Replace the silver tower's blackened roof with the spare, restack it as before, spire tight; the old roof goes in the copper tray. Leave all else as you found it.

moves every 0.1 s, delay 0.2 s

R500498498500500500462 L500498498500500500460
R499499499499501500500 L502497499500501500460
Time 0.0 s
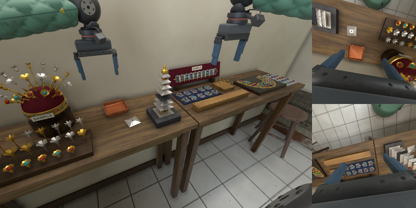C533 R570538384500600500409500458110e669508311 L448549376500600500409500458110e353513295

R498500499498503501500 L506496500500504500460
R495503500495506502500 L512494501500508500460
R493506501492509503500 L520490501500512500465
R491508502490512503500 L526487503500516500500
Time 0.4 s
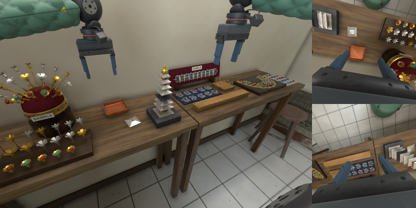C533 R569538384499600498408498460072e669507311 L450548376500600500408500461074e354513296

R490508502489513504500 L529486503500518500500
R490508502488514504500 L531486503501519500500
R489509502488515505500 L531485503501520499500e527496520
R488509502488515505500 L531485503500520500500
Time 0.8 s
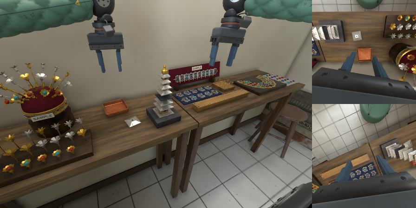C533 R565543386492598482403488480072e665503314 L463543378500600500401500486050e363511303

R489508502488514505500 L531485503500519500500
R489508502488514504500 L530487503500519500500
R488508502488514504500 L529489503500520500500
R488507503488514505500 L528491503500519499500
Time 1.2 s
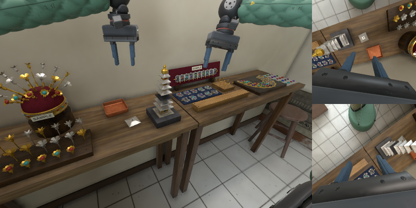C533 R561547387480592467402480504072e663502317 L476537380500600500401500515050e373509310

R488507503488515505500 L530492503501519499500
R488508503488515504500 L532495503501519500500
R489508504488514504500 L535497503500519500500
R488508504488514505500 L537499504500520500500e535504519
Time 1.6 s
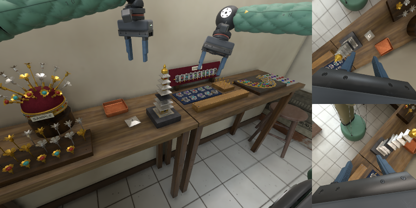C533 R556551389467584457407477527072e662503320 L488535381500600500409500541050e384509316

R488508504488515505500 L536501504500520500500e534504517
R488507504488515505500 L532502503501518500500
R488507504488515505500e496505509 L529503502501517500500
R488507505488514504500e497505509 L523502502500514500500
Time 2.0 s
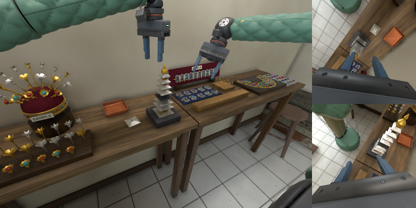C533 R551554391454575452415478547072e661505322 L501535383500600500422500562050e393509321

R488507505488514504500e498508509 L515501501500509500500
R488508505488515505500e500512508 L508500500500505499500
R488507505488515505500e500512507
R488506505488515505500
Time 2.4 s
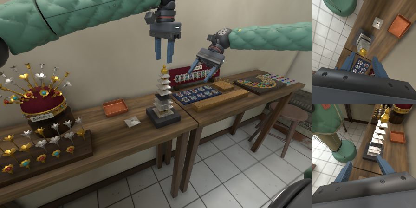C533 R546558394440563451428483567072e661508324 L510537385500600500434500575050e401511325

R489507506488514504500
R490507506488514504500 L500498499
R490506505489513504500
R492505504492510504500
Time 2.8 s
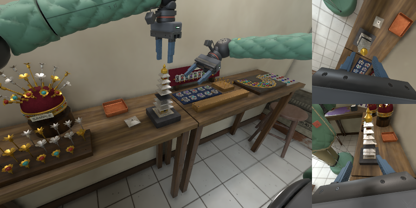C533 R541562397425549456446494584072e663514325 L510536385500600500434500575050e402511325

R495502502495507502500
R497500500497504501500
hold
hold
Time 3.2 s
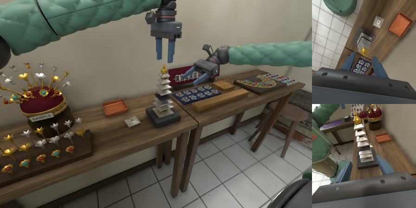C533 R539564399419542460456500590072e664518325 L510536385500600500434500575050e402511325

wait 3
R500497498 L499498497
R500496497 L499497497
L499497497
hold
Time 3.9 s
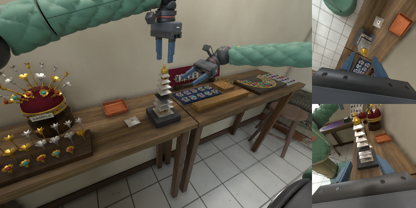C533 R539564399419542460456500590072e665518325 L510536384500600500434500575050e402511325

hold
R500498498 L500505499500500500488
L500512500
L500518500
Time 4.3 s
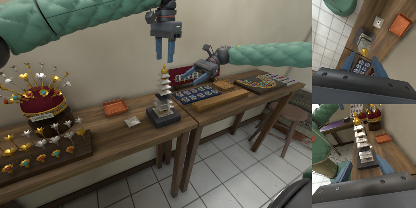C533 R539563399419542460456500590072e665518325 L510537384500600500434500575050e402511325

L499520499
L500519498
L500515498
hold
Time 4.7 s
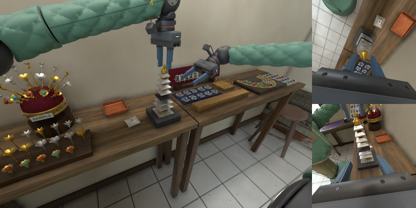C533 R539563398419542460456500590072e665518325 L510544385500600500434500575038e401515326

L499501499
hold
L499499498501500500462
hold
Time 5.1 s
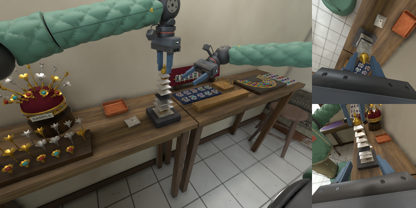C533 R539563398419542460456500590072e665518325 L510548385500600500434500575038e400517327

hold
hold
hold
hold
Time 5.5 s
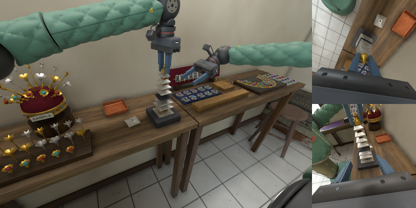C533 R539563398419542460456500590072e665518325 L510548385500600500434500575025e400517327

L500498499500497500500
L500498499500492500500
L500498499500488500500
L500498499500487500500
L500498499500491500500
hold
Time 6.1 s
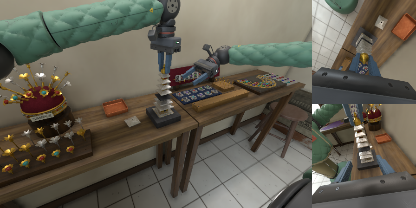C533 R539563398419542460456500590072e665518325 L510548385500600500426500568025e400516327

hold
L500498499500477500500e505494500
L500498499500454500500
L500498498500442500500
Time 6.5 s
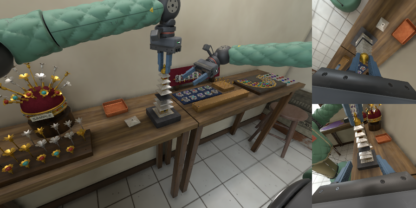C533 R539563398419542460456500590072e665518325 L510548385500600500422500562025e400515326

L499498499500441500500
L499498499500442500500e505484496
L499498499500442500500
L499498499501442500500
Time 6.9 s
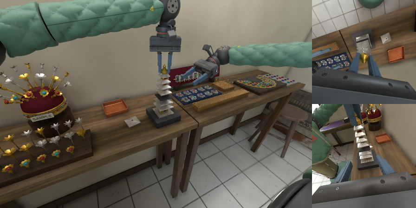C533 R539564398419542460456500590072e665518325 L510548385500600500401500487025e400508324

L499498499501442500500e508482495
L499498499500442500500
L499498498500442500500
L499498498500443500500e511480494
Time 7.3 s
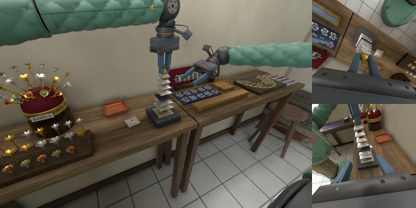C533 R539564399419542460456500590072e665519325 L510548385500600500442500419025e401499320

L499498498500442501500
L499498498500443501500
L499498498500442501500
L499498498500443500500e516478492
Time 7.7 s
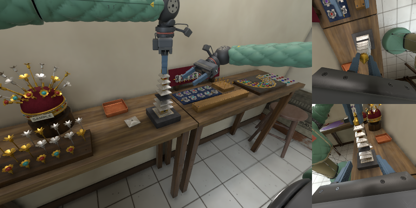C533 R539564399419542460456500590072e665518325 L510548385500600500519500402025e403490316

L499498498500442500500
L499498498500442501500
L499498498500443501500e521477490
L499498498500442501500
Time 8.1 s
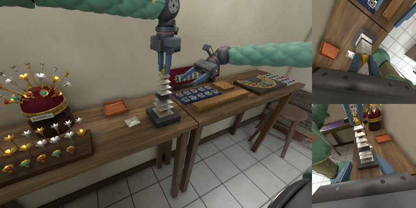C533 R539563398419542460456500590072e665518325 L510548385501600500584500446025e407479310

L499498498500442501500
L499498498500442500500e526477489
L499498498500442500500
L499498498500442501500
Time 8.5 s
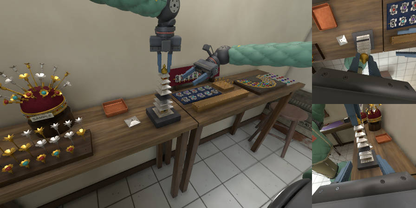C533 R539563399419542460456500590072e665518325 L510548385500600500597500525025e414467304

L499498498500442501500
L500498498500442501500e536479487
L499498498500444500500
L499498498500452500500
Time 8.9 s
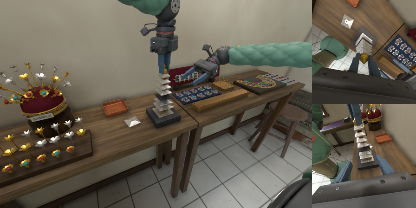C533 R539563399419542460456500590072e664518325 L510548385500600500549500587025e425457296

L499498498500463500510
L499498498500480501500
hold
L499498499500499500500
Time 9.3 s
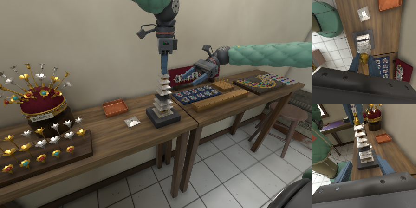C533 R539564399419542460456500590072e664518325 L510548385500600501492500600025e433451291

L500498499500503500500
L500498498500522500500
L500499498500543500500
L498499499500553500500e474528526
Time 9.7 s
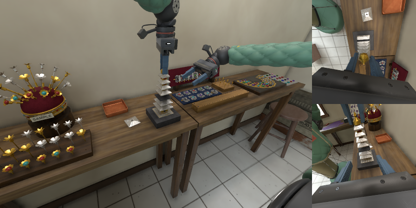C533 R538564399419542460456500590072e664518325 L510548385500600500487500599035e434451290

L499499499500555500500
L500498499500555500500
L500499498500556500500e480531526
L499499498500555500500
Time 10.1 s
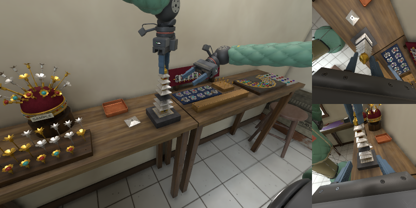C533 R539563399419542460456500590072e664518325 L510547385500600500560500580035e420461299

L500499498500556500500
L500499499500556500500
L499498499500556500500e488532521
L499498498500555500500
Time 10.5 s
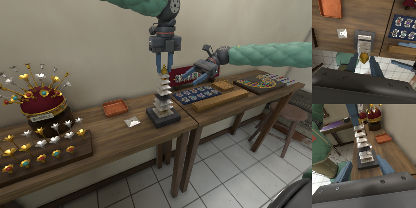C533 R539564399419542460456500590072e664518325 L510548385500600500599500514035e411473307

L500499498500555500500
L500499498500555500500e494530519
L500499499500556500500
L500498498500557500500
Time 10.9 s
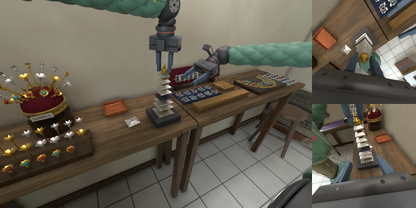C533 R539563399419542460456500590072e665518325 L510548385500600500580500440035e406483313

L499499498499555500500e497529516
L499499498500556500500
L500499499500556500500
L500499498500556500500
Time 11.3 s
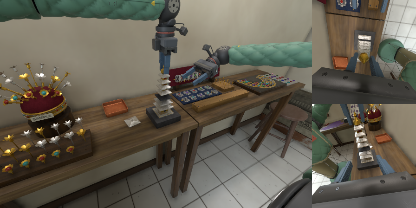C533 R539564398419542460456500590072e665518325 L510548385500600500523500403035e403491316

L500499498500556500500e502525513
L500499499500556500500
L500498499500555500500
L500498498500557500500
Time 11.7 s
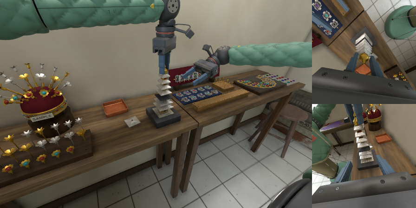C533 R539564398419542460456500590072e665518325 L510548385500600500439500421035e400502321

L499499498500557500500e504522510
L499499498500555500500
L499498499500556500500
L499498499500556500500
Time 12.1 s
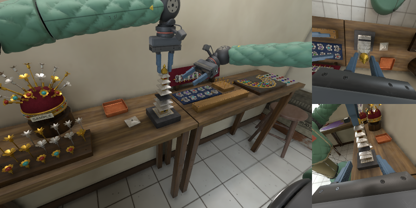C533 R539563398419542460456500590072e665518325 L510548385500600500401500488035e400510324

L500499499500554500500
L500499498500547500500e506514507
L500499498500535500500
L499498498501519500500
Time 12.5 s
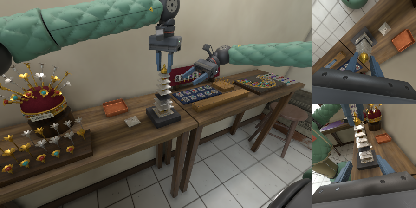C533 R539563398419542460456500590072e665518325 L510547385500600500421500561035e400517327

hold
L499498499500501500500
L500498499500500500465
hold
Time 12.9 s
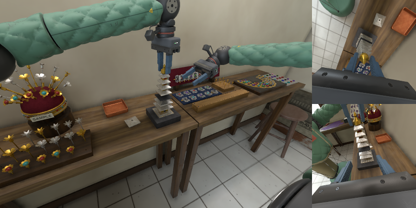C533 R539564398419542460456500590072e665519325 L510548385500600500438500578035e400518327

hold
hold
hold
hold
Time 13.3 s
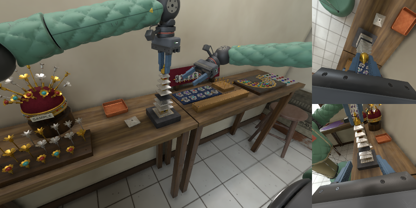C533 R539564398419542460456500590072e665519325 L510548385500600500438500579025e400518327

L499498498500478500500
L499498498500456500500
L499498498500444500500
L499498498500444500500e505486497
L499498498500445500500
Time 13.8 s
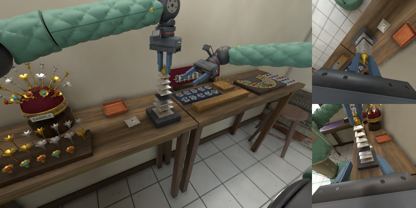C533 R539564398419542460456500590072e665519325 L510548385500600500413500549025e400516326

L499498498500444500500
L499498498500444500500e507484496
L500498498500444500500
L500498498500445500500
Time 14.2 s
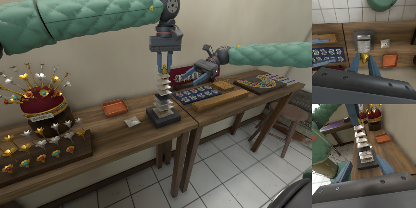C533 R539563398419542460456500590072e665518325 L510548385500600500407500463025e400507323

R500498498 L500498498500445500500
L500498498500444500500e509482495
L500498498500444500500
L500498498500444500500
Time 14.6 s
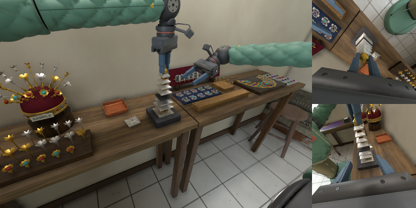C533 R539563398419542460456500590072e665518325 L510547385500600500461500408025e401498320

L500498498500444500500e511481494
L500498498500444500500
L500498498500444500500
L500498499500444500500e515479492
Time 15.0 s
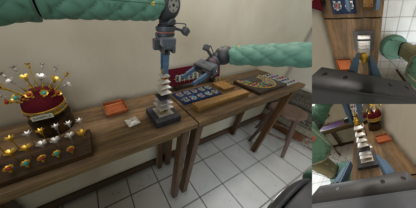C533 R539564398419542460456500590072e665519325 L510548385500600500529500404025e403492317

L500498499500445500500
L500498499500444500500
L499498499500444500500
L499498499500445500500e521478490
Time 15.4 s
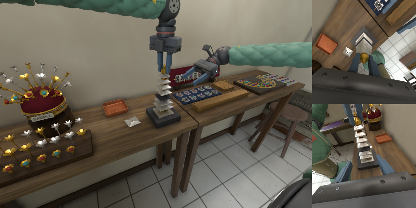C533 R539564399419542460456500590072e665519325 L510548385500600500593500463025e408479311

L499498499500444500500
L500498499501444501500
L499498499500445501500
L499498499500445500500
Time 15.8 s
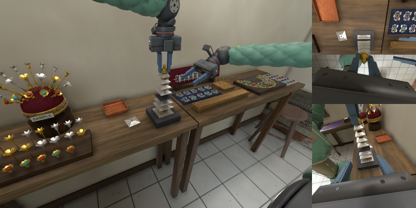C533 R539563399419542460456500590072e665518325 L510548385500600500592500539025e415468304

L499498499500445500500e531478487
L499498499500445501500
L499498499500445501500
L499498499500453501500
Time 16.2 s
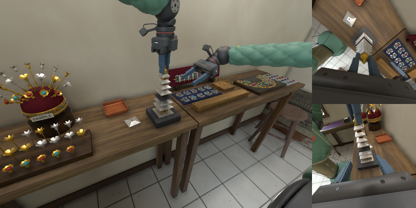C533 R539564399419542460456500590072e664518325 L510548385501600500537500593025e425457296

L499498499500464501510
L499498498500480501500
hold
L499498498500499500500
